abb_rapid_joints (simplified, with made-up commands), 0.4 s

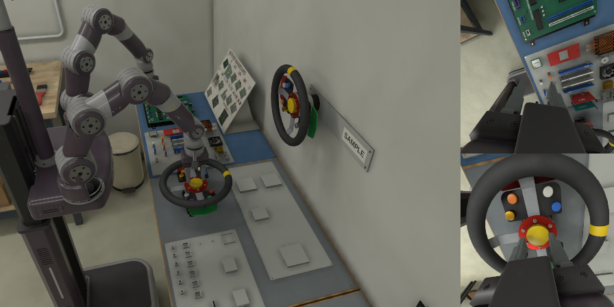R joints -14 22 32 91 1 34 -78, 441 -94 991, 0 1 -100, 100 1 0, 46. L joints 37 13 18 112 0 37 23, 333 393 1063, 1 0 -100, 87 -50 1, 46. Torso joints 785. Base. Camera 247 -1178 1951, 23 76 -61, 96 -28 2
T_ROB_R: MoveAbsJ [-13.5,22.3,32.1,91.4,1.0,33.9,-77.7], v10, fine, tool0;
T_ROB_R: g_MoveTo 45.6;
T_ROB_L: MoveAbsJ [36.9,13.1,17.5,112.3,0.3,36.5,22.8], v10, fine, tool0;
T_ROB_L: g_MoveTo 46.3;
Set_torso [785.3];
Set_base [0.0,0.0,0.0];

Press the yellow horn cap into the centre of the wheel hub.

T_ROB_R: MoveAbsJ [-14.3,14.6,28.4,94.4,0.8,42.3,-76.9], v200, fine, tool0;
T_ROB_R: g_MoveTo 94.0;
Set_base [0.2,-0.2,0.0];
